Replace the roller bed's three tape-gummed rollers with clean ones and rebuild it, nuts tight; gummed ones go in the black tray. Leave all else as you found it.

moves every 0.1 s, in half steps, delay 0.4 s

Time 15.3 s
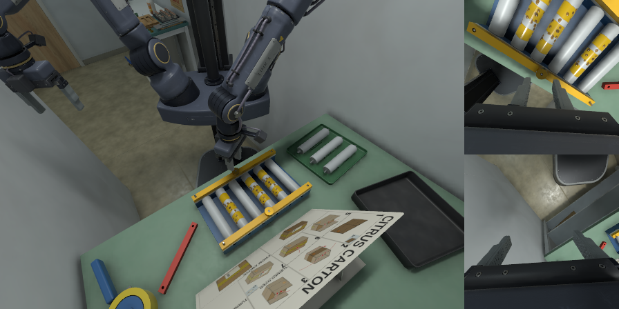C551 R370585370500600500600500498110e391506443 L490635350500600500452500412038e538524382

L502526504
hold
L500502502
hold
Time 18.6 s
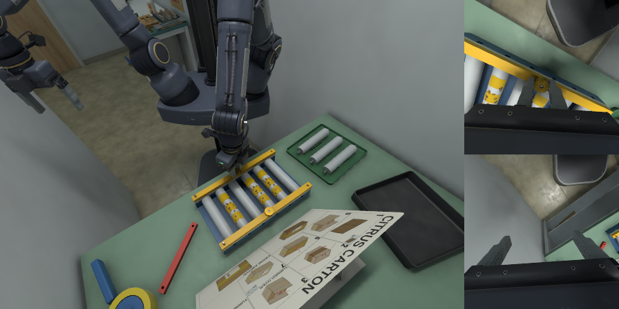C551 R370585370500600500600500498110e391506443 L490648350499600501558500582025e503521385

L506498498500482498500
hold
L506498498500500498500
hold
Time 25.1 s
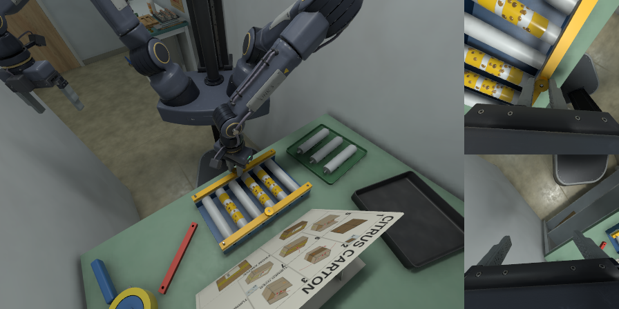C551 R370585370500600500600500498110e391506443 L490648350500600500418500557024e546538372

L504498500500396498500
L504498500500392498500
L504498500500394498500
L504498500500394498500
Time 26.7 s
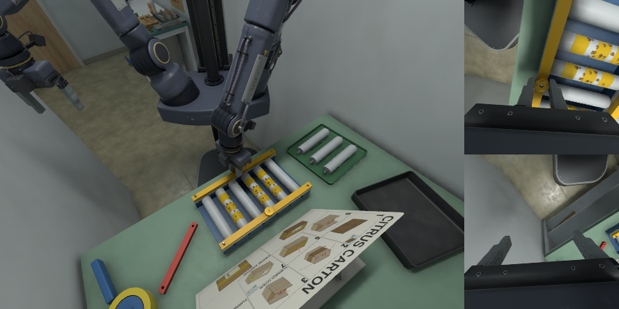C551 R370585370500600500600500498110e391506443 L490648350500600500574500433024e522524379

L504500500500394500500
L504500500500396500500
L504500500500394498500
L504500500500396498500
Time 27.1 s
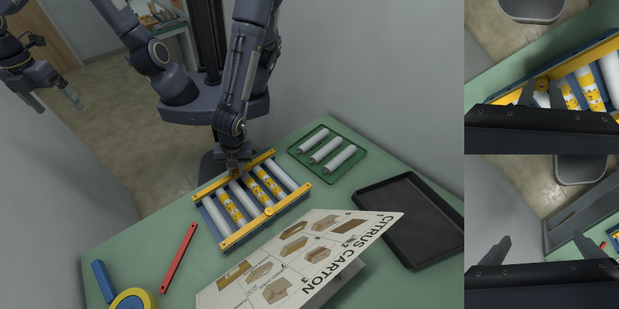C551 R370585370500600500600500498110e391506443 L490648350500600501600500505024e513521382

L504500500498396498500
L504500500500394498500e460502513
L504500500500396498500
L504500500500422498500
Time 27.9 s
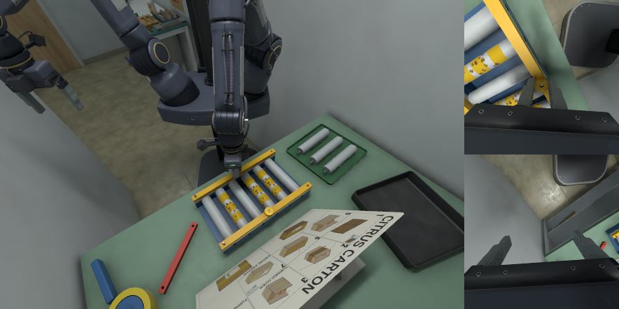C551 R370585370500600500600500498110e391506443 L490648350499600500493500600024e496521388

hold
hold
hold
hold
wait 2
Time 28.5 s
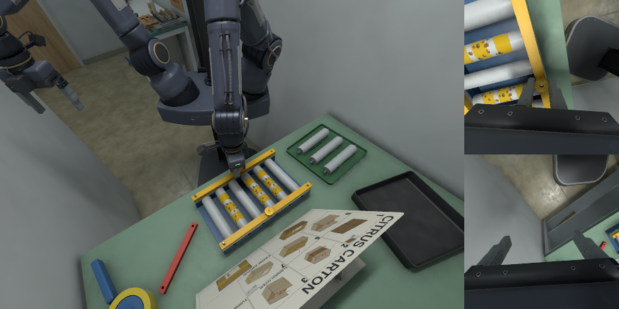C551 R370585370500600500600500498110e391506443 L490648350500600500478500598024e494521389

hold
L502498502500500500512
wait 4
L502500500500532500500
L502500500498576500500
L504500500498598500500
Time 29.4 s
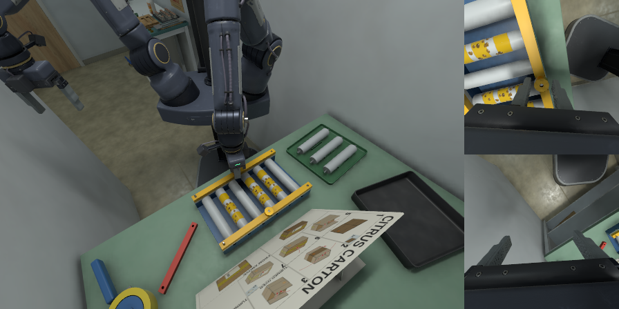C551 R370585370500600500600500498110e391506443 L490648350500600500478500598036e494521389

L504500502500602500500
L502498502500602500500
L500498502500602500500
L500500502500604500500
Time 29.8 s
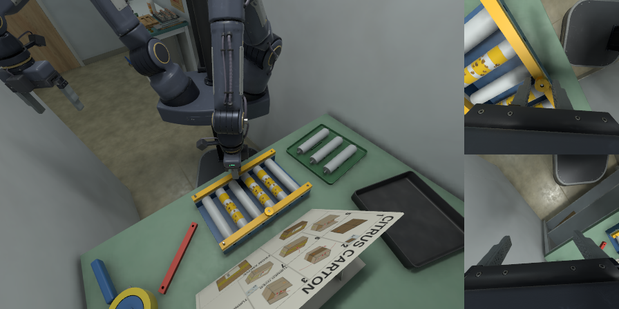C551 R370585370500600500600500498110e391506443 L490648350500600500515500599036e497521388

L502500500500604500500
L502500502502604500500
L502498502500604500500
L502498502500602500500
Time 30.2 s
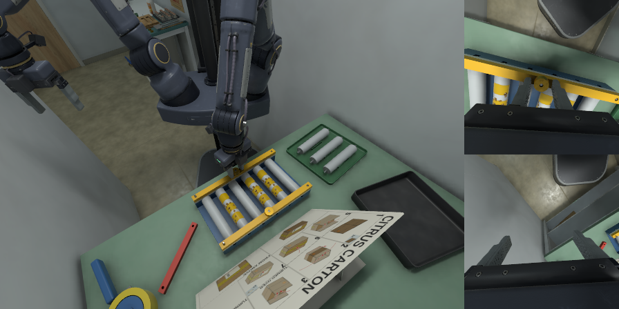C551 R370585370500600500600500498110e391506443 L490648350500600500580500559036e506520385

L502498502500604500500
L500500500500602500500
L500500502500604500500
L502500502500604500500
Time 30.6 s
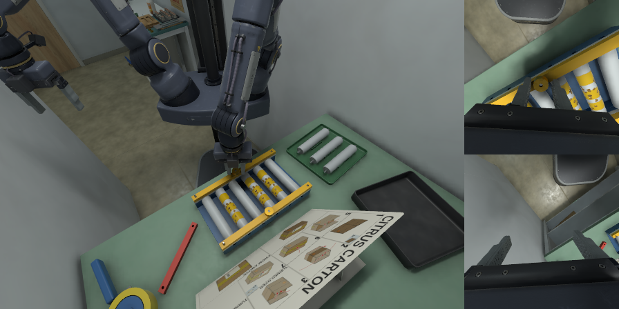C551 R370585370500600500600500498110e391506443 L490648349500600500599500484036e514522382

L502498502500604500500
L502498502500602500500
L500500502500604500500
L500500502500604500500
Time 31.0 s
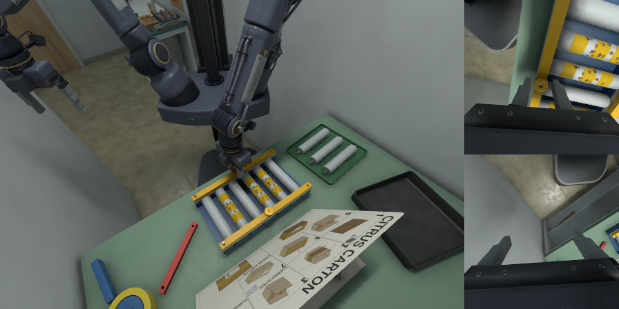C551 R370585370500600500600500498110e391506443 L490648349500600500558500418036e522524379

L502500502500604500500
L502500502500604500500
L502498502500604500500
L500498502500602500500
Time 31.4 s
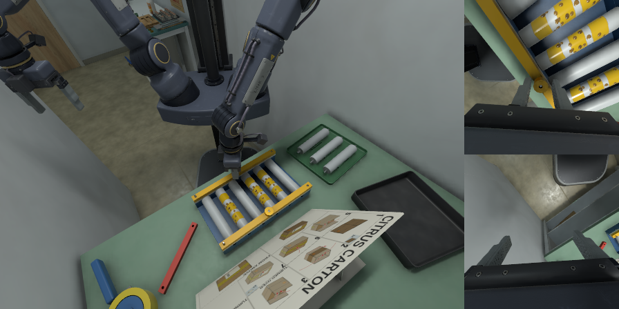C551 R370585370500600500600500498110e391506443 L490648349501600500483500401036e530527377

L500500502500602500500
L502500502500602500500
L502498502500604500500
L500498502500604500500
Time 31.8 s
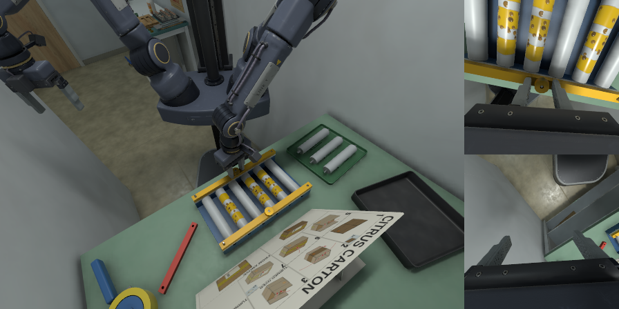C551 R370585370500600500600500498110e391506443 L491648349500600500418500443036e537531375

L500500502500600500500e530528491
L500500502500572502500
L502500502500530502500
L500498502500506500500
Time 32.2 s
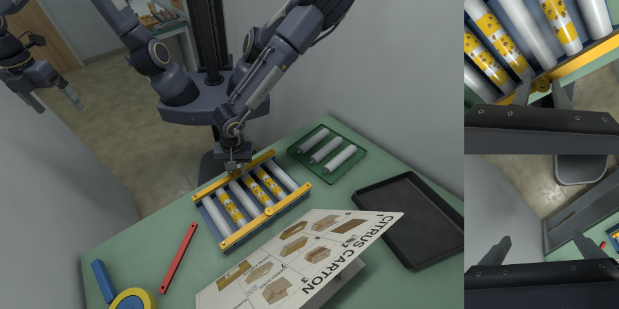C551 R370585370500600500600500498110e391506443 L491648349500600500402501518036e543535373

hold
L500498500500500500464
hold
L502500502
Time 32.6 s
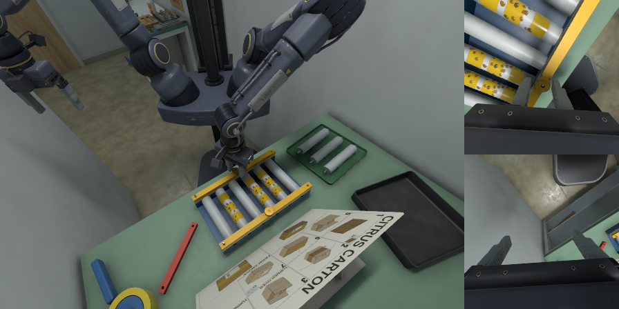C551 R371585370500600500600500498110e391506443 L491648349500600500418500557036e547539372

hold
hold
hold
L504500500500498498500
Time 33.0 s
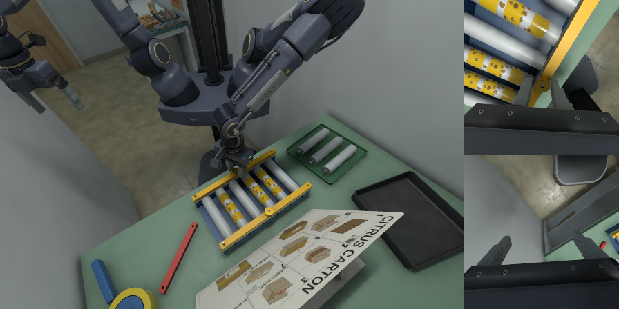C551 R370585370500600500600500498110e391506443 L490648350499600500418500558026e547539372

L504500500500468498500
L504500500500424500500
L504500500500400500500
L504500500500398498500
L504500502500396498500
L504500502500396498500
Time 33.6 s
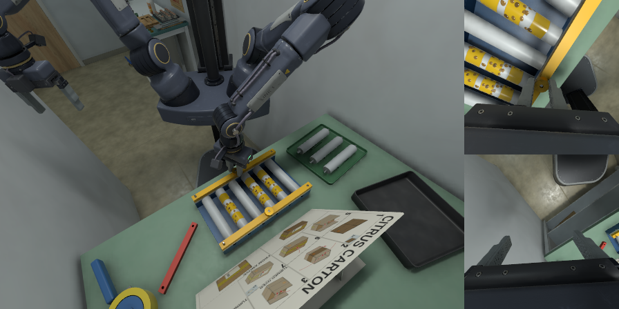C551 R370585370500600500600500498110e391506443 L490648350500600500413500550025e546539372

L504500502500396498500
L504500500500396498500
L504500500500396498500
L502500500500396498500
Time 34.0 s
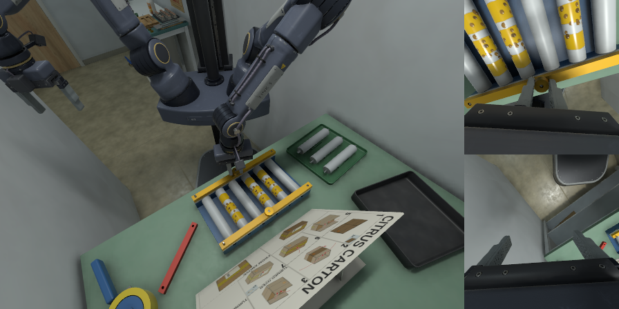C551 R370585370500600500600500498110e391506443 L490648350500600500403500475025e541534373

L502500500500396498500
L502500500500396500500
L502500500500398500500
L502500500500398500500
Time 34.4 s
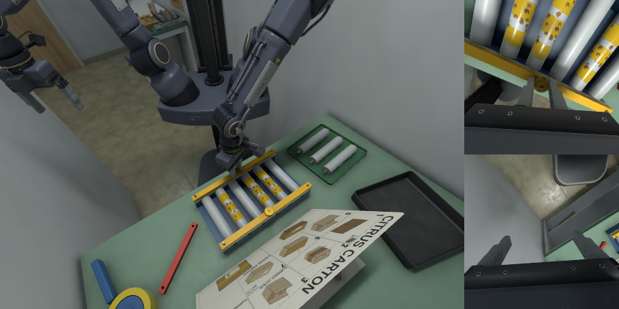C551 R370585370500600500600500498110e391506443 L490648350500600500450500414025e535530375

L502500500500396500500
L502498500500396500500
L502498498500396500500
L502498498500396500500
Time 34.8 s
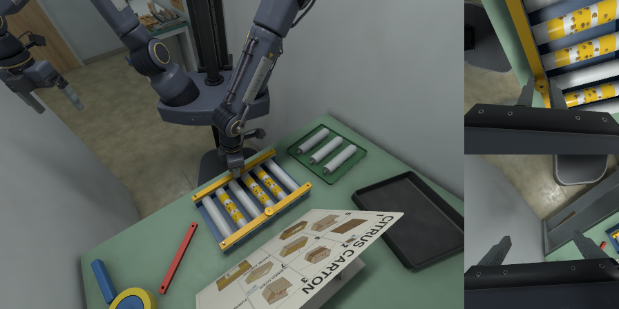C551 R370585370500600500600500498110e391506443 L490648350500600500526500404025e527526378

L504498498500396500500
L504498498500398500500
L504498498498394500500
L504498498498394498500
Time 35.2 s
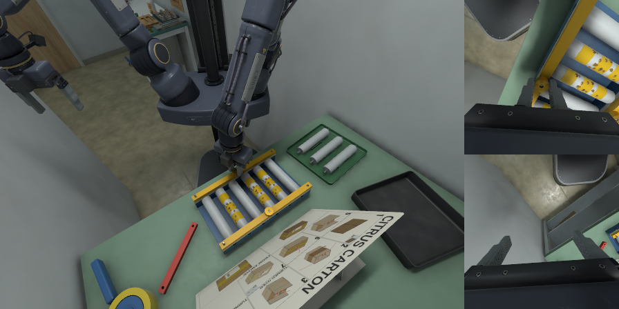C551 R370585370500600500600500498110e391506443 L490647350500600501587500451025e520523380

L504498498500394498500
L504498498500396498500e462498511
L504498498498396498500
L504498498498394498500
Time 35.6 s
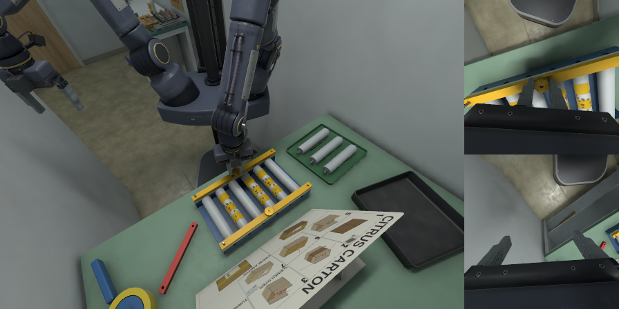C551 R370585370500600500600500498110e391506443 L490647350499600501596500527025e512521383

L504498500500394498500
L506498500500396498500
L506498500500430498500
L506498500500470498500
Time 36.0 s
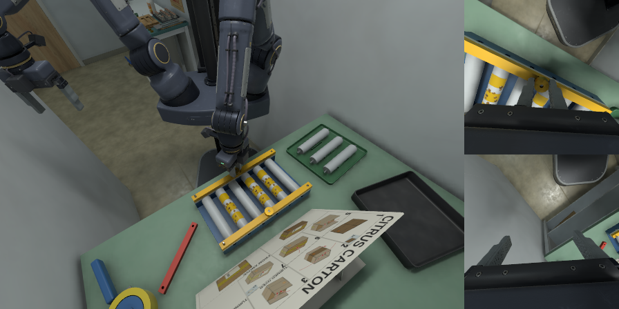C551 R370585370500600500600500498110e391506443 L490647350499600501557500582025e503520386

hold
hold
L502498502500500500500
hold
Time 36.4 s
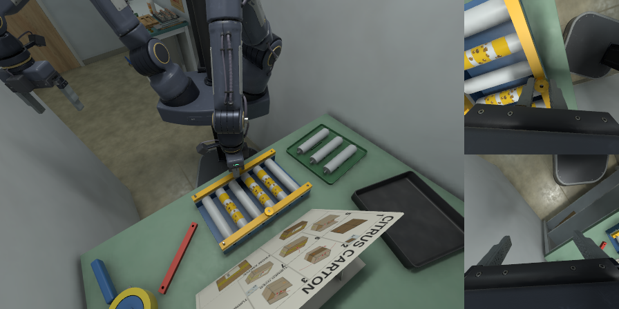C551 R370585370500600500600500498110e391506443 L490647350499600500484500599025e495521389

hold
hold
L502498502500500500500
hold
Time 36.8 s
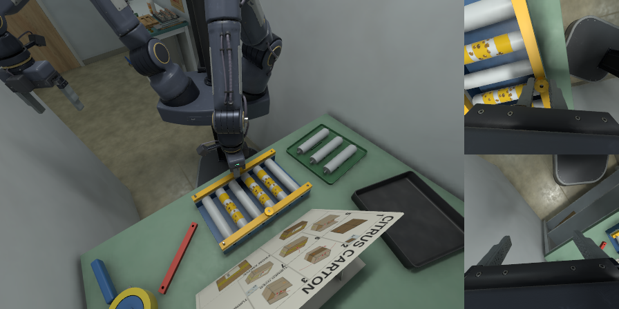C551 R370585370500600500600500498110e391506443 L490647350499600500477500597025e495521389

hold
hold
L502498502500500500511
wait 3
L500500502500504500500
L502500500500536500500
L504500500500578500500
L506498500498600500500
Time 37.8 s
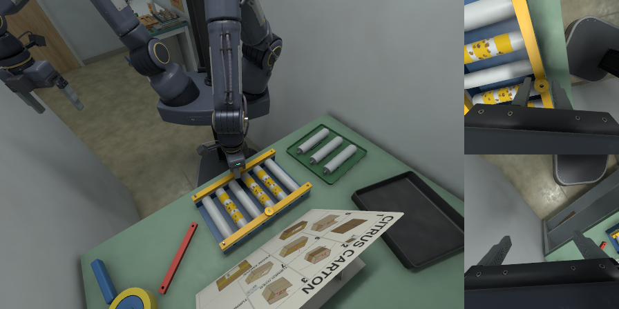C551 R370585370500600500600500498110e391506443 L490647350499600500477500597036e494521389

L504498502498602500500
L502498502500604500500
L500500502500602500500
L500500502500604500500
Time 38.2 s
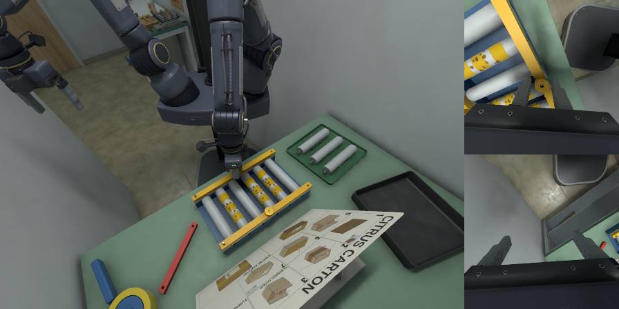C551 R370585370500600500600500498110e391506443 L490647350500600501507500600036e498521388

L502498502500604500500
L502498502500604500500
L502498502500602500500
L502500502500602500500
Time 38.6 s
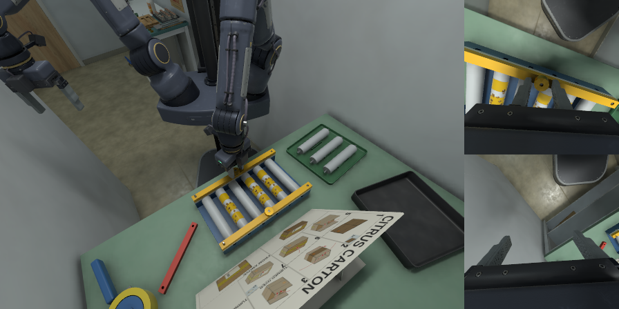C551 R370585370500600500600500498110e391506443 L490647349500600500575500566036e506520385

L502500502500604500500
L500500502500604500500
L500498502500600500500
L502498500500602500500
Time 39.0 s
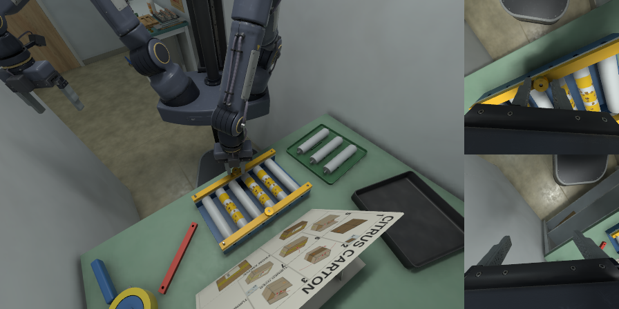C551 R370585370500600500600500498110e391506443 L490647350500600500600500492036e515521382

L502498502500604500500
L500500502500604500500
L502500502500602500500
L502500502500602500500
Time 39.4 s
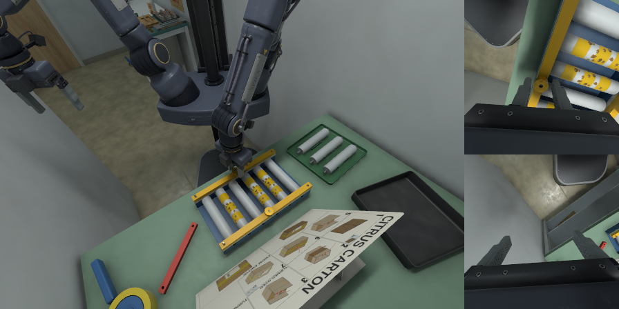C551 R370585370500600500600500498110e391506443 L490647350500600500565500424036e523524379

L502500502500604500500
L500498502500602500500
L500498502500604500500
L502500502500604500500
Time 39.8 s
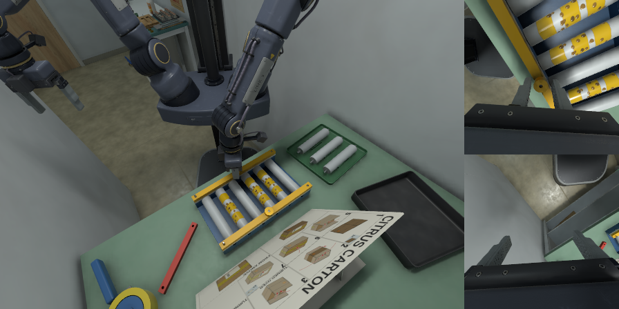C551 R370585370500600500600500498110e391506443 L490647349500600500492500400036e531527377

L502500502500602500500
L500500502500604500500
L500498502500604500500
L500498500500604502500
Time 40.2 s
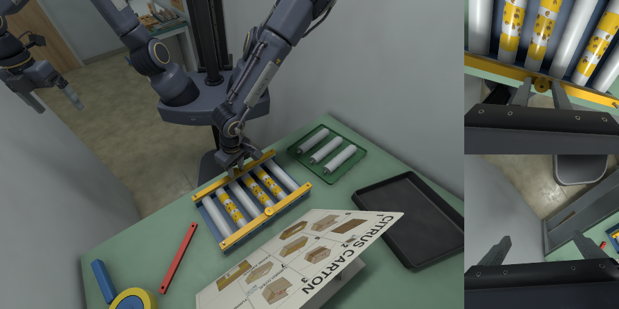C551 R370585370500600500600500498110e392506443 L490647349500600500423500436036e537531375

L500500502500598502500e530526491
L502500502500566500500
L502498502500528500500
hold
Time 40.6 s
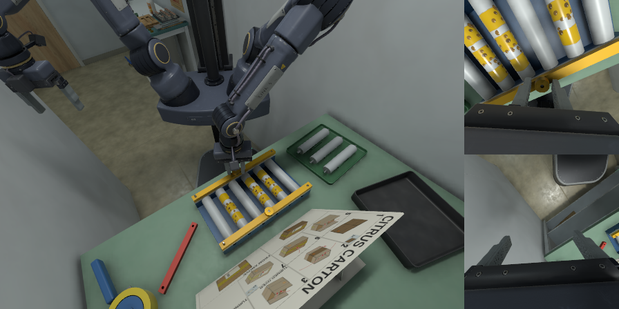C551 R370585370500600500600500498110e391506443 L490647349501600500401501511036e543536373

hold
L500500502500500500464
hold
hold
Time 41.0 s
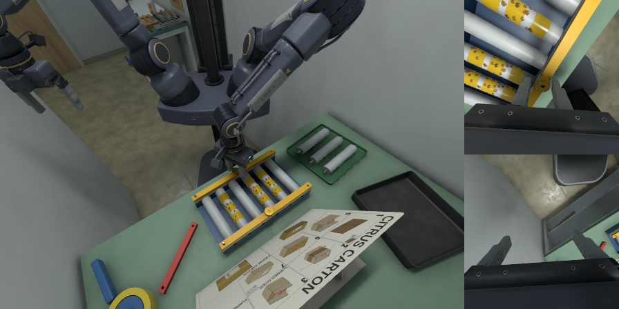C551 R371585370500600500600500498110e391506443 L491647349500600500418500557036e547539372

hold
hold
hold
L504498500498496500500
L504498500498464500500
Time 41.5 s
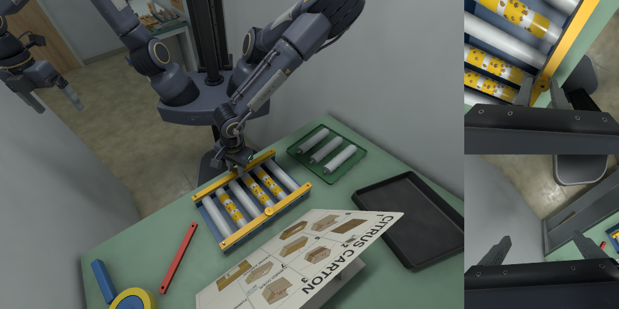C551 R370585370500600500600500498110e391506443 L490647349500600500418500557030e547539372

L504498500500422500500
L504498500500402500500
L504498500500394498500
L504498500500394498500
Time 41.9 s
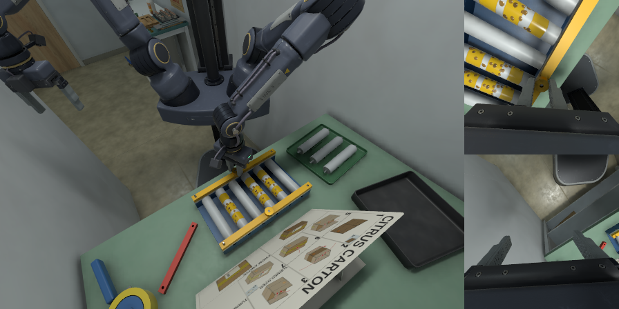C551 R370585370500600500600500498110e391506443 L490647350500600500417500556025e547539372

L504498500500394500500
L504498500500396500500
L504498500500396498500
L504498500500396498500
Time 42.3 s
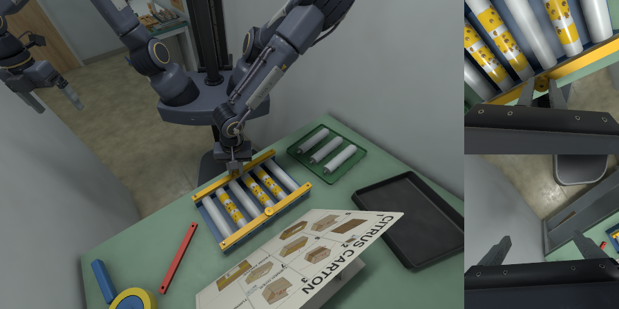C551 R370585370500600500600500498110e391506443 L490647350500600500400500493025e542535373

L504500500500394498500
L504500500500392498500
L504500500500392498500
L504500500500392498500
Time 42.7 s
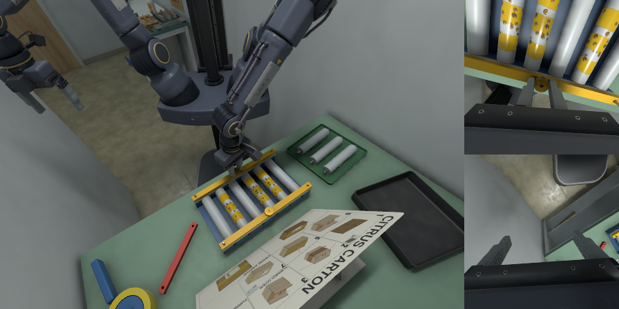C551 R370585370500600500600500498110e391506443 L490647350500600500428500431025e536530375

L504500500500394500500
L504500500500394500500e472490509
L504500500500394500500
L504500500500394500500
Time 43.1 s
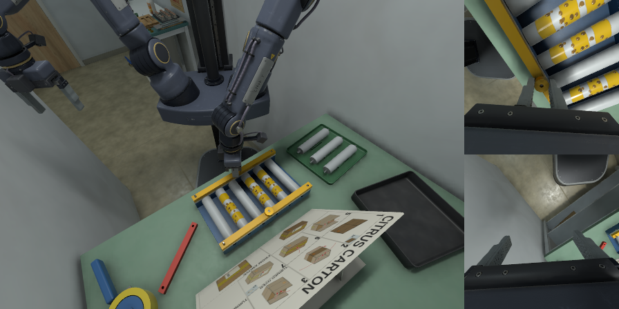C551 R370585370500600500600500498110e391506443 L490647350500600500498500400025e529526377

L504500500500392500500
L504500500500396500500
L504500500500396500500
L504500500500394500500
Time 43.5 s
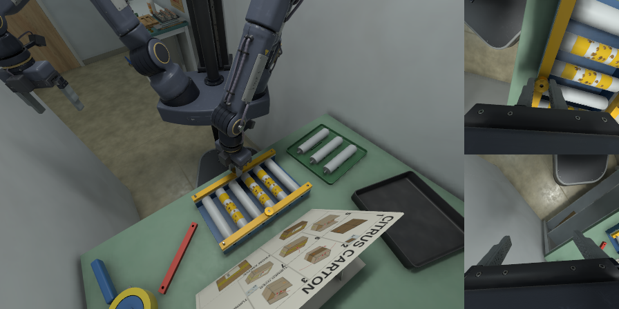C551 R370585370500600500600500498110e391506443 L490647350500600500569500428025e522524380

L504500500500396500500
L504500500500394500500
L504500500500394500500
L504500500500394500500
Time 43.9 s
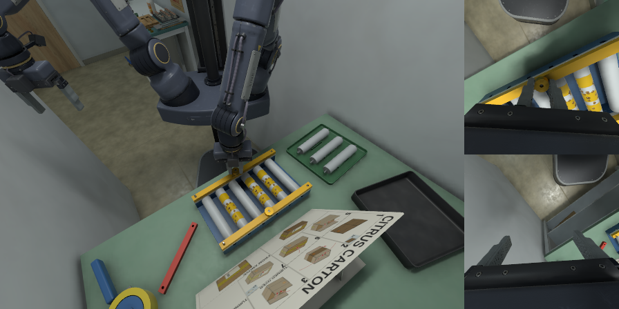C551 R370585370500600500600500498110e391506443 L490647350500600500600500500025e514521382

L504500500500394498500
L504500500500394498500
L504500500500396498500
L504500500500428500500
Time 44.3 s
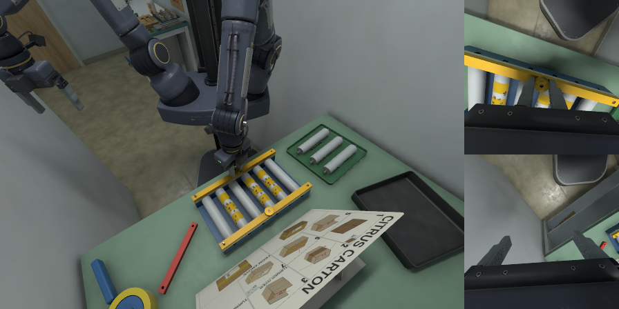C551 R370585370500600500600500498110e391506443 L490647350499600500564500577025e505520385

hold
hold
L502500502500500500500
hold
